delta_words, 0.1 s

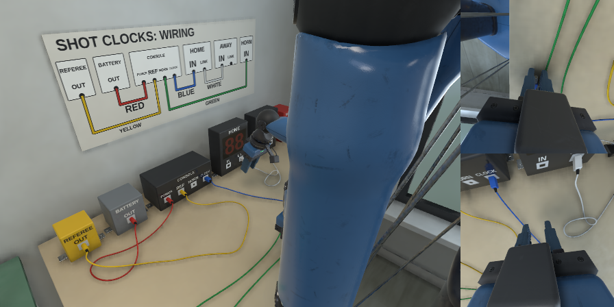R 55 529 833, -26 93 26, 71 0 71, 31. L 162 624 517, 0 100 0, -72 0 70, 14. Base. Camera 640, -1 49 87, 100 3 0

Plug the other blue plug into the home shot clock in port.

R right 0 L right 0 tipaway 0 close 14 B500500500
